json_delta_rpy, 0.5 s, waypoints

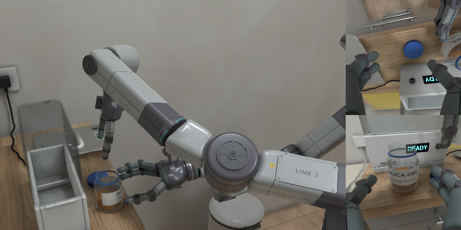R 716 281 49, 80 58 -13, 59 -81 1, 93, tips 0 -56 146, 12 55 147, -12 55 147. L 823 198 102, 20 12 -97, -52 85 0, 85, tips 0 52 146, 12 -50 147, -12 -50 147. Camera 344 934 613, 32 -84 -44, -93 -36 0

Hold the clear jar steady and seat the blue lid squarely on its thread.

{"right": {"position": {"x": 34.5, "y": 25.2, "z": -4.8}, "rotation": {"roll": 0.1, "pitch": 0.0, "yaw": 0.1}, "grip": 0.68, "thumb": {"thumb_x": 0.0, "thumb_y": 3.8, "thumb_z": 0.0}, "index": {"index_x": 0.0, "index_y": -6.7, "index_z": 0.0}, "middle": {"middle_x": 0.0, "middle_y": -6.7, "middle_z": 0.0}}, "left": {"position": {"x": -0.1, "y": -0.1, "z": 0.3}, "thumb": {"thumb_x": 0.0, "thumb_y": 0.5, "thumb_z": 0.7}, "index": {"index_x": 0.0, "index_y": -0.4, "index_z": 0.0}, "middle": {"middle_x": 0.0, "middle_y": -0.4, "middle_z": 0.0}}}
